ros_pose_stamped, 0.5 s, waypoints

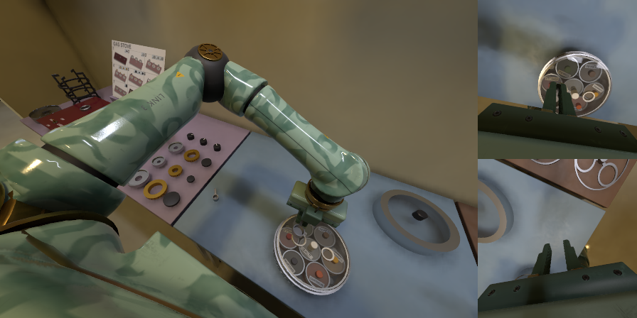R 344 -402 182, -1 0 -100, -82 -57 1, 25. L 365 -21 123, 0 2 -100, 0 -100 -2, 7. Base. Camera 128 39 553, 59 34 -73, 50 -87 0
right_pose: {position: {x: 0.3444, y: -0.4023, z: 0.1817}, orientation: {x: 0.887, y: -0.461, z: -0.002, w: 0.003}}
right_gripper: {position: 0.0245}
left_pose: {position: {x: 0.3648, y: -0.0208, z: 0.1233}, orientation: {x: -1.000, y: -0.001, z: 0.002, w: 0.009}}
left_gripper: {position: 0.0068}
base: {forward: 0.0000, left: 0.0000, turn_left: 0.000}

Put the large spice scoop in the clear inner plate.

right_pose: {position: {x: 0.3442, y: -0.4018, z: 0.1821}, orientation: {x: 0.888, y: -0.461, z: -0.002, w: 0.003}}
left_pose: {position: {x: 0.3687, y: -0.0358, z: 0.1147}, orientation: {x: -1.000, y: 0.004, z: -0.002, w: 0.005}}
left_gripper: {position: 0.0000}
base: {forward: 0.0001, left: 0.0000, turn_left: 0.001}
